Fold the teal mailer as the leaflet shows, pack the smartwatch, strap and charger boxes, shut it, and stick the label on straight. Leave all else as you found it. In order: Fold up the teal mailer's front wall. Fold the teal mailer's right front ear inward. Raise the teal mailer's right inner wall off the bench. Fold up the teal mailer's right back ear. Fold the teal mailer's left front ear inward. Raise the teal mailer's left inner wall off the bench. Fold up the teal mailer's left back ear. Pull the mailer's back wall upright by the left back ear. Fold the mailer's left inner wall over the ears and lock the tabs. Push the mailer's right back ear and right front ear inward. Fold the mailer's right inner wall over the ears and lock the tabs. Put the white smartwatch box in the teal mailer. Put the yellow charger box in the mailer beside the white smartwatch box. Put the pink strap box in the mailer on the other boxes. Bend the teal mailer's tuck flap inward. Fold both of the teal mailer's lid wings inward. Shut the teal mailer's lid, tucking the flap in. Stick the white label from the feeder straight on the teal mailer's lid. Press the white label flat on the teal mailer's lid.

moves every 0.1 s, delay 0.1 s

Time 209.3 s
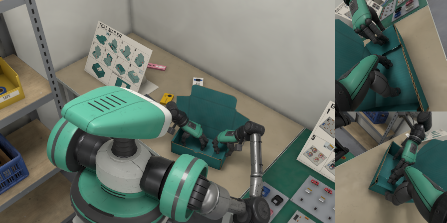C544 R559803498500600500415500553026t516527623i523567625m506570624r490540563l479539557e570773408 L528815515500600500403500524068t515495624i524411625m506411625r490459565l479461559e424772503

Rt500506499i500496499m500495499l501501498
Rm500496500r500500497l501501498
Rt500502500i500498500m500498500r500501497l500500498
Rt499500500i500500501m500499500l500501498
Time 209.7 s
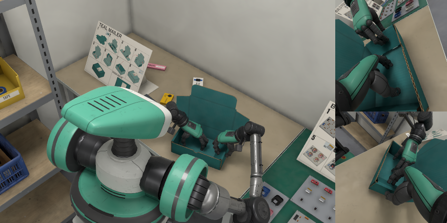C544 R560803498500600500415500553023t516528623i524565624m506568625r490541559l479540554e570773408 L528815515500600500403500524068t515495624i524411625m506411625r490459565l479461559e424772503

R501501500i500499500r500501499l500501499
R502501500t500510498i499494499m500495499r500501501l500500501
R503501499t501513497i499493498
R504501499m500494498r500500501
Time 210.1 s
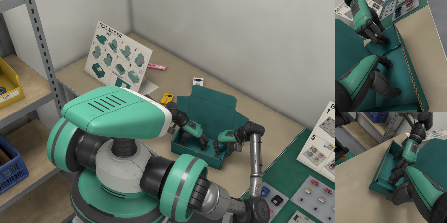C544 R560804498500600500415500553020t515530623i523564625m506567625r490542559l478541554e570773408 L528815515500600500403500524068t515495624i524411625m506411625r490459565l479461559e424772503

R504501498t501512497i499492498m500493498
R504501498i499491497m500493498
R504501498t500511497i499490497m499493498
R503501498t500511497i499490497m499493498
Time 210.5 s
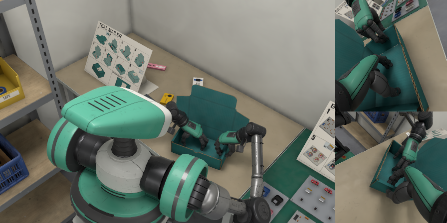C544 R561804497500600500416500553013t516535622i524562624m506564624r490541560l478540554e571773407 L527815515500600500403501524068t515495624i524411625m506411625r490459565l479461559e424772503

R503501498t501512497i498489497m499492498r500500499l501500499
Rt501512496i498488496m500490497
Rt501513496i498487496
Rt501514495m500489496r500501499
R502502499t501515494i498486495
R502503499t502516494m499488496l500501499
R502505499t502517493i498485494m499488495
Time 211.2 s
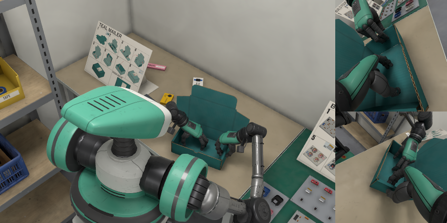C544 R561804497500600500415500553012t515536623i524562625m506564625r490542558l479541553e571773407 L527815515500600500403500524068t515494624i524411625m506411625r490459565l479461559e424772503

R502506499
R502507499t502519492i497485494m499487495r499500499
Rt502521492i497485494m499487495l500500499
hold
Rt503523490i498484493m499486494r500501499
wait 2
R504507499t503520492i498486495m500488495r500500499
R504508499t502512496i499490497m500491497l500501499
R505510499t501507498i499492498m500494498
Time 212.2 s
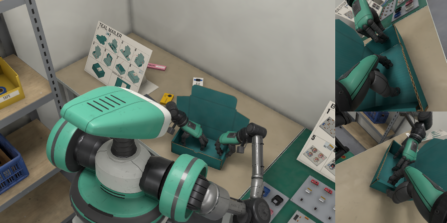C544 R561804497499600501415499553012t515535622i523561625m507564624r490543556l478542551e571773407 L527815515500600500403500524068t515494624i524411625m506411625r490459565l479461559e424772503

R506512499t500504499i500494498m499495499
R506514499t500503499i500496499m499496499
R507515499t500502500i500497500m500497500 Lt500502500r500500501l500500501
R508514498t500501500
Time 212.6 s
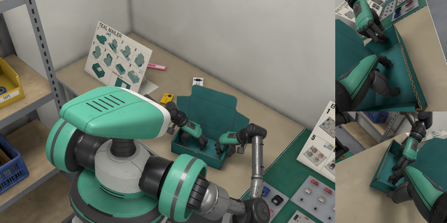C544 R561806497499600501415499553016t515534623i524564625m506566625r490543556l478542551e570774407 L527815515501600500403501524068t515494624i524411625m506411625r490459565l479461559e424772503

Rt501500500i499496499m500496499l501499501 Lt500503500
Rt500499500m499495499r500500501
Rr500500502l501499502 Lt500503500
R505507498499500499500t500499500i499495499r500499502
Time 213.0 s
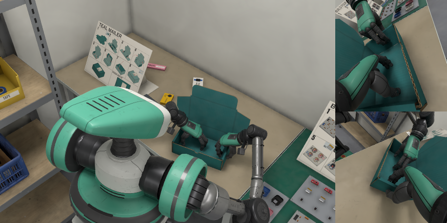C544 R563807497499600501415499553019t515532623i524565625m506567625r490543557l478541552e570774406 L527815515500600500403501524069t515496624i524411625m506411625r490459566l479461560e424772503

Ri499497500m500497500
R503505499r500499502l500500501 Lm500499501
hold
Rl500499501
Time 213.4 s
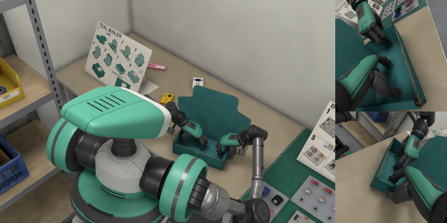C544 R563807497500600501415499553018t515533623i524565626m507567625r490541559l479540554e570774406 L527815515501600500403501524071t515497624i524411625m506411625r490459566l479461560e424772503

Rt501509498i499493498m500493498r500500502l501499502 Lt500499500
Rt502519493i498487496m499488496r500500501l501500501 L501501500
Rt503528488i498482494m499483494r500501500l500501499
Rm499483493r500501498l500501498 Lt500499500m501499500
Rl500501498
Rr500501498l500501498
hold
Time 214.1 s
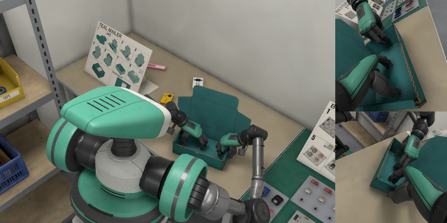C544 R563807497499600501415499553016t515534623i525564626m507566625r490543557l478542552e570774406 L527815515501600500403501524070t515496624i524411625m507410625r490459566l479461560e424772503

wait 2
R503504499
R503502499
R503501499
R502499499
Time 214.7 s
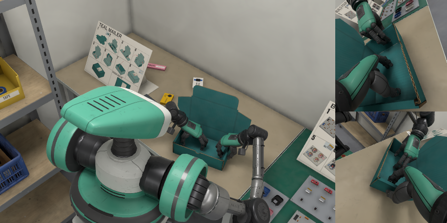C544 R563807497499600501415499553016t515534623i525563626m507566625r490543556l478542551e570774406 L527815515501600500403501524070t515496624i524411625m507410625r490459566l479461560e424772503

R502498499 Lm499500500
R501497499
hold
Rt504527487m499486494
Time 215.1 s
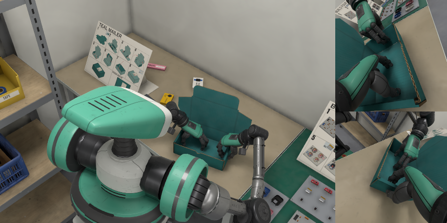C544 R563807497500600500415500553013t515534623i524561625m507564624r490543556l478542551e571773406 L528815515501600500403501524070t515496624i524411625m506410625r490459566l479461560e424772503

hold
hold
Lm499501501
L500503501
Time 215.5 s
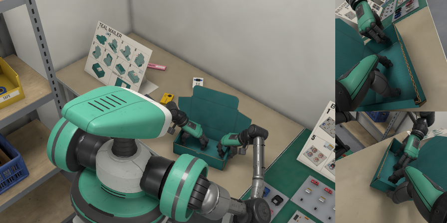C544 R563807497500600500415500553013t515534623i524561625m507563624r490543556l478542551e571773406 L528815515501600500403501524070t515496624i524411625m506410625r490459566l479461560e424772503

R501499500500500501500 L499504501
R501499500501500503500 L499505501
R501499500503500505500 L499506501
R501498499504500507500 Lm500501501
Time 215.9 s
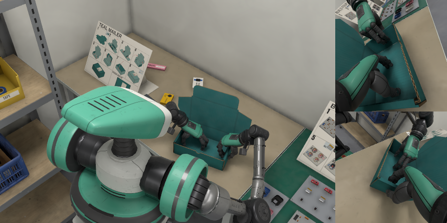C544 R563807497497600502415496553013t515534623i524561625m507563624r490544556l478542551e570774406 L528815515501600500403502525070t515496624i524411625m506411625r490459566l479461560e424772503

R502498499505500509500t504528487i497488495m499488495
R502498500506500510500
R502498500506500510500
R501498500505501509500
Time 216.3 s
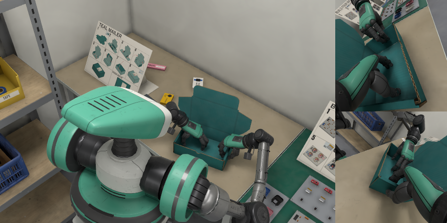C544 R564807496485598510416482551012t515534623i523560625m506562625r490544557l478542551e569775404 L528815515501600500403501524070t515496624i524411625m506411625r490459566l479461560e424772503

R501499500503501507500
R500499500502500505500
Lt499499500
Lm499500500
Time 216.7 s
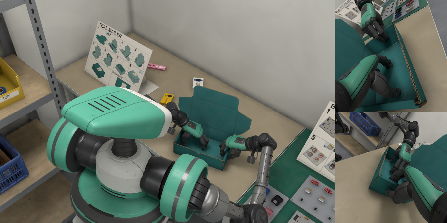C544 R564807496479597513417475550012t515534623i523560625m506562625r490544557l478542551e568776403 L528815515501600500403501524070t515496624i524411625m507411625r490459566l479461560e424772503

hold
Lt499498501
hold
Lm500499501
R500499501
L498505501
L498503501
L499501501500500501500
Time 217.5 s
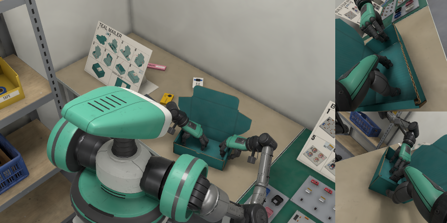C544 R564806496479597513417475550012t515534623i523560625m506562625r490544557l478542551e568776404 L528815515501600500403501524070t515495625i524411625m506410625r490459566l479461560e424772503

L499497501500500502500t500499499
L500494500501501505500
Rt503528487i499489496 L501493499502502508500t500500499
L501493498503502509500t500501500
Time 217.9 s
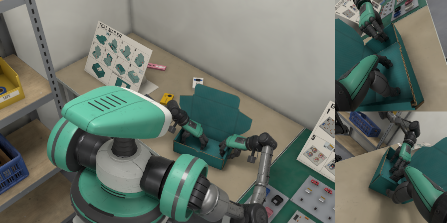C544 R564806497478597513418475551012t516535622i523561625m506562625r490544556l478542551e568776404 L527813515495600501403495526069t515494624i524411625m506410626r490459566l479461560e427770504

L501495499502501508500m500501499
L500497499502501505500t500501500
L500499499501501503500
hold
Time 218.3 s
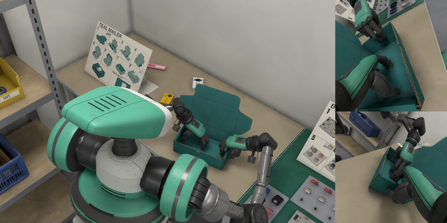C544 R564806497478597513418474551012t516535622i524561625m506562625r490544556l478542551e568776404 L527812515487599504405486527069t515495624i524411625m506411625r490459566l479461560e430768505

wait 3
L500499500
Rt502527488m499488494
hold
hold
Lt505498501i500496500m500499500
Lt530483500i501484497m500489501r500501507l500500501
Lt552457488i502467488m500468498r498493532l500500514
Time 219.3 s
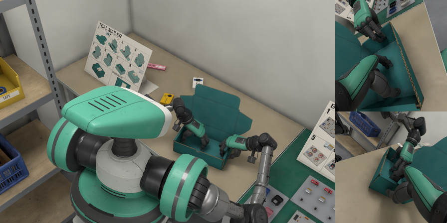C544 R564806497478597513418475551012t515535623i524561625m506562625r490544556l478542551e568776404 L527812515486599504405486527070t518494625i524408625m506410625r490459566l479461560e430767505

Lt550434469i502457478m499454490r494453553l493477540
Lt519425455i501468480m498456481r491409532l481434535
Lt490441461m498470480r494411500l481421509
Lt480466477i501492492r500448481l488447489
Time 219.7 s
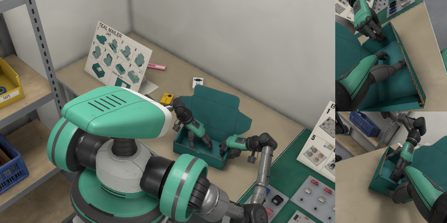C544 R564806497478597513418475551012t515535623i524561625m506562625r490544557l478542551e568776404 L527812515486599504405486527036t571409581i526362603m504354609r482377615l462402602e430767505

Lt488490494i501494494m500493493r501483488l497480487
Lt493497499m500497497r500492493l500493494
L501501499r500494495l501495496
L502503497r500496496l501496496
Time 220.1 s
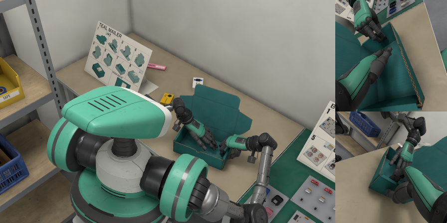C544 R564806497478597513418475551012t515535623i524561625m506562625r490544557l478542551e568776404 L527812515486599504405486527030t557397574i527357597m504347602r482358601l460380588e430767505

L505506495l500498498
L508508493
L510509492
L510508492
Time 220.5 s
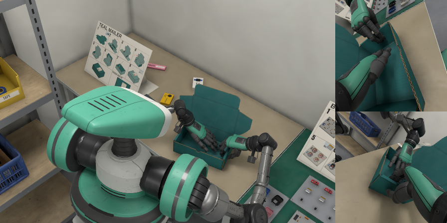C544 R564806497478597513418475551012t515535623i524561625m506562625r490544557l478542551e568776404 L530815513486599504405486527030t555396574i527357597m504347602r483356598l460377585e433768504

L510506493
L509503495
Rt501527487i498489496 L507501497
L506500497
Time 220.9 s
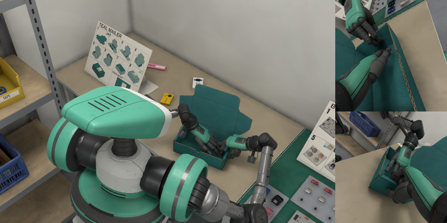C544 R564806497478597513418475551012t515535623i524561625m506562625r490544557l478542551e568776404 L533817510486599504405486527030t555396574i527357597m504347602r483355598l460377585e436769503

L505500497
L505500497
L506500497
L506501497m501498498
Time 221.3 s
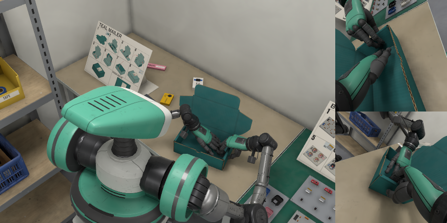C544 R564806496479597513418475551011t515535623i523560625m506562625r490544556l478542551e568776403 L535817509487599504405486527028t555396574i527357597m504349604r483355598l460377585e437769502

L506501496
hold
Rt502528487i499491497 L503502497m500495495
Lm501494494
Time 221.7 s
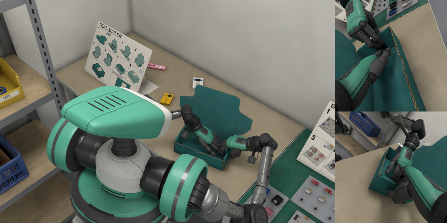C544 R564806496479597514418475551010t514534623i523559624m506561624r490544556l478542551e568776403 L537816509488599504404487526027t555396574i527357597m504352607r483355598l460377585e438769502

Lm501493493
Ri499493498 L502501498m501493492
Lm501492490
Ri499493497m500491495 Lm500492489
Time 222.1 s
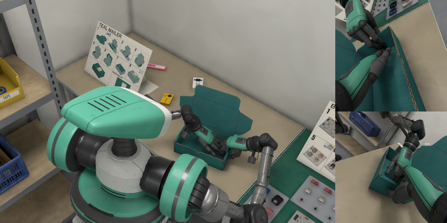C544 R564806496479597514418475551010t514534623i523559625m506560624r490544556l478542551e568776403 L537817509487599504404487526028t555396574i527357597m504350607r483355598l460377585e438769502

hold
Lm500491488
L503500497m500491487
hold
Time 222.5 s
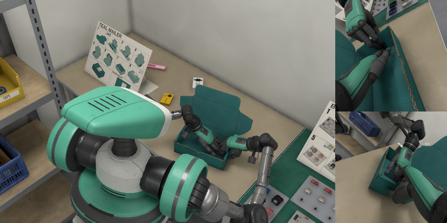C544 R564806496479597514418475551010t515534623i523558624m506560624r490544556l478542551e568776403 L537817509487599504405487526028t555396574i527357597m504350606r483355598l460377585e439769502

Rt502529486i499494498 L505500497m501491486
R497500501 L505500497m501491486
R496499501 L506500496m501490485
Rm500493496 L506500496m501490485
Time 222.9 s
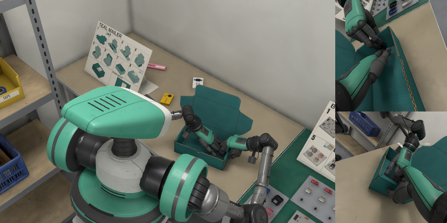C544 R564806496479597514418475551009t514534623i523557624m506559623r490544556l478542551e568776403 L537817509487599504405486526028t555396574i527357597m504349606r483355598l460377585e439768502

R496500502m500494497 L506499496m501490484
Rt501527487i499489497m499490496 L504499497m501494489
R497500501i498487496 Lm501494489
Lm501494489
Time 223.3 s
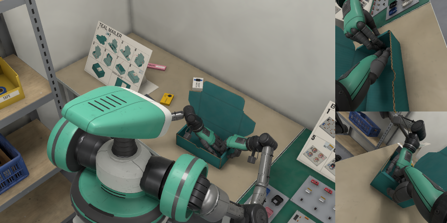C544 R564806497479597514418475551004t515539621i524558625m506557623r490543556l478542551e568776403 L539817508486599504405486526030t555396574i527357597m503346602r483355598l460377585e441768501

Lm502494488
Rt501528486i499489496m500491496 Lm502493487
Lm502493486
Lm503493489
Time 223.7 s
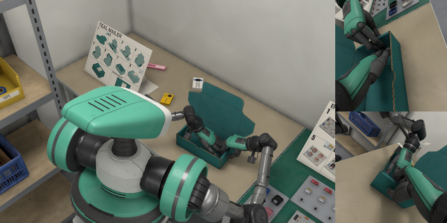C544 R564806496478597513418475551004t515538622i523558625m505557623r490543556l478542551e568776403 L539817508486599504405486526030t555396574i527357597m503346599r483355598l460377585e441768501

hold
Rt500515494i499494498m500496498 L502498499m503493492
Rt499500500i499500500m500499500 L501498499
Rt500499500i500501500m500501500 L500498500m503493493
Rt500499500i500502500m500502500 L499497501m503494494
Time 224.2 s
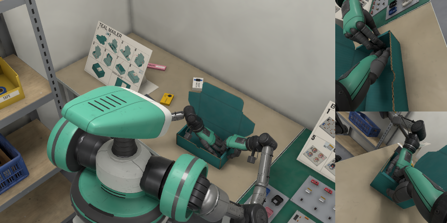C544 R564806497478597513418475551007t515535623i523558625m505557623r490543556l478542551e568776403 L538817508486599504405485526031t555396574i527357597m504344597r483355598l460377585e441768501

R498500501500501500500t500500499i500503500m500503500 L498497502
R499499501500502500500t500500499i500503500m500503500 L496496503m502497496
R499498501500504499500t500492500i500510500m500510501r500498503l501498502 L494497505m502499499
R499496501499507499500t500483501i500514500m500515501r500499503l500499503 L494498506m501500500
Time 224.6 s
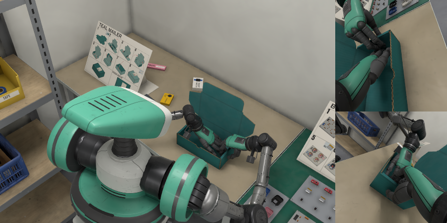C544 R563806497479597514420475554021t515529622i524566625m505565624r490542558l478541552e568777403 L537816510486599504405486527032t555396574i527357597m507341594r483355598l460377585e439768502

R498495501499510498500t500484502i500513500m501514502r500498506l501498506e503498489 L494499506m499501502
R499494501498511498500t500491501m501508501r500499504l500499504 L495499504m498503505
R498494501498510497500t500498501r500500504 Lm498504506
R498493502497508496500m500501500r500500502l500500502 L499499501m499504506
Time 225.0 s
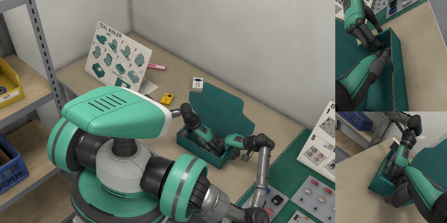C544 R563804498484598514427479565044t515517624i524576625m506576625r490541563l478539557e569776399 L535816511486599504405486527031t555396574i527357597m505344599r483355598l460377585e438768503

R497493503496505495500r500500502
R496491504495502494500r500500502
R496492504495501495500r500500502l501500501 L500500500m500500499
R497494503496500496500r500499501 Lm500499498
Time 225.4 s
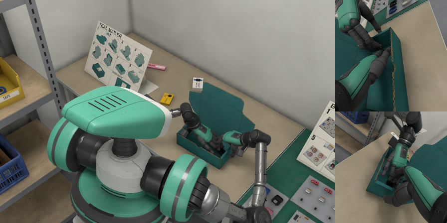C544 R562801499491599508429488569044t515517624i524576625m506576625r490541565l478539559e571774401 L535816511486599504405486527030t555396574i527357597m505346602r483355598l460377585e438768503

R498496502498500497500 Lm500500499
Rl500500501 Lm500501501
Lm500501501
hold
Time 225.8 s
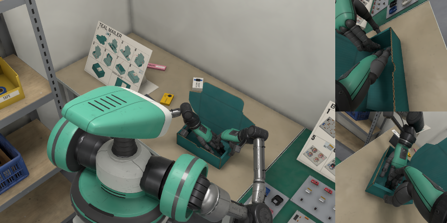C544 R562800499494600506428491569044t515517624i524576625m506576625r490540566l479539560e571773402 L535816511486599504405486527030t555396574i527357597m505347602r483355598l460377585e438768503

hold
R501496499499500499500t500503500i500499500m500499500 L498500502
R502491498497501498500t500508499i500497500m500496499r500500499l500500499 L495500504
R504486497496501497500t500503500i500499500m500499500r499500500l500499500 L491501506
R506484496496501496500t500499500i500499500r500500501 L489501508
R509486494497501496500r500500501 L490502508
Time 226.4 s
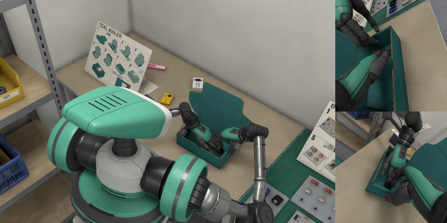C544 R563796498497600502429496570037t515522624i524574625m506574625r490540565l478539560e573771403 L533816513486599504405486527030t555396574i527357597m505347602r483355598l460377585e435768503

R511490493 L492502506
R512494492499500499500l500501500 L495503503
R512497492 L497504502
R508501494 L499503501
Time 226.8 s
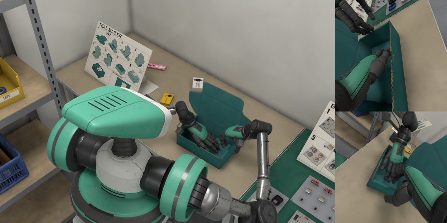C544 R567793495500600500429500571040t515520624i524574625m506575625r490540566l478539560e575769401 L530817515486599504405486527030t555396574i527357597m505347602r483355598l460377585e433769504

R505506497 L499502501m500500501
R502509499
R501509499 L500501500
R500509500 Lm499499499
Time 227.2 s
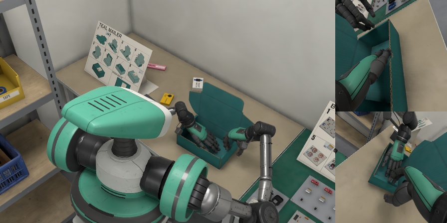C544 R569795494500600500429500571040t515520624i524574625m506575625r490540566l478539560e574769400 L530818515487599504405486527030t555396574i527357597m505346601r483355598l460377585e433769503

R500508500 Lm499500500
R500511500m500500501
R501513499m500501502
R501514499
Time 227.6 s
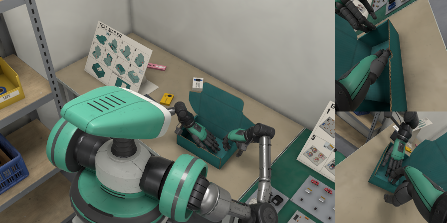C544 R569796494500600502429499571038t515520624i524574625m506572623r490540566l478539560e574770400 L530818515487599504405486527031t555396574i527357597m504345600r483355598l460377585e433769503

R502514498i500501500m500504504
Lm500501501
R502513498m500507506
hold
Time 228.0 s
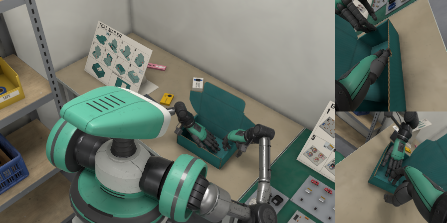C544 R569797494500600503429498571038t515520624i524575625m506570622r490540566l478539560e574770399 L530818515487599504405486527031t555396574i527357597m504345600r483355598l460377585e433769503

Rm500509507 Lm500502501
Rm501510507 Lm500503502
Rm501511507 Lm501504503
Rm501511507 Lm501504503
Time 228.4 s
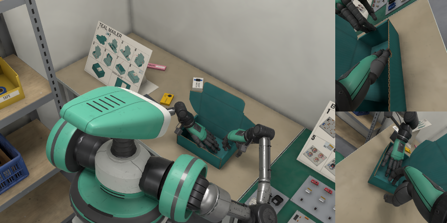C544 R569796495500600503429497571038t515520624i524575625m506571623r490540566l478539560e574770399 L530818515487599504405486527030t555396574i527357597m504346600r483355598l460377585e433769503

Rm500511506 L502502502m501504504
Rm500512506
L502502502m500502503
Rm500512506
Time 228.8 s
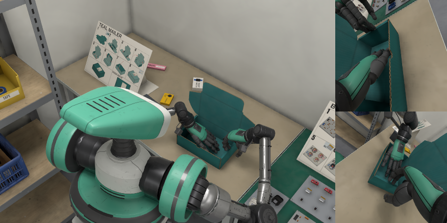C544 R569796494500600504429497571039t515520624i524575625m506572624r490540566l478539560e574770399 L530818515487599504405487527029t555396574i527357597m505348602r483355598l460377585e433769503

hold
Rm500513505 Lm499502503
R502515499 L501501502
R502513499m501513505 L501499502m499503504
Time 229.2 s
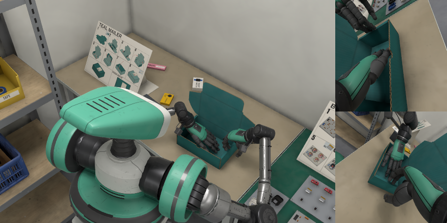C544 R569796494500600504429497571039t515520624i524575625m506573625r490540566l478539560e574770399 L530818515487599504405487527029t555396574i527357597m505348603r483355598l460377585e433769503

R502511499m501513505 L500496503m499502503
R501506499m501513505 L499491504m499501502
R501501499 L498484504m499499500
R500497500m500512504 L496473505m500498497
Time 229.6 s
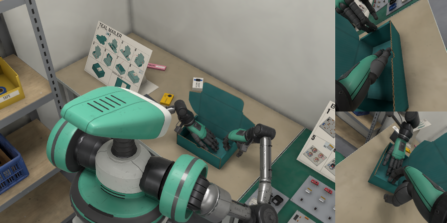C544 R569795494500600502429498571040t515520624i524575625m507576627r490540566l478539560e574769399 L529815516487599504405486527029t555396574i527357597m504349605r483355598l460377585e433768504

R499493500m500511502 L493463506e493486511
R499488500498502500500m500498498 L489456508499498499500e491484512
R499486499499505500500m500490496 L486455508499497498500m500499499e488485511
R498488497500509500500m500490496 L481460510499493497500
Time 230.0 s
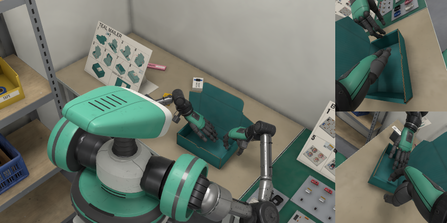C544 R569791494500600500431500573043t515519624i524575625m507581627r490540566l478539560e575768400 L525799519488599503404488525030t555396574i527357597m504347602r483355598l460377585e429763509

R497490495500513500500 L476468513499488495500
R496491494500517500500 L473474514499485493500
R495491494500519500500 L472478514499484493500
R495491494500519500500 L477483511499487494500
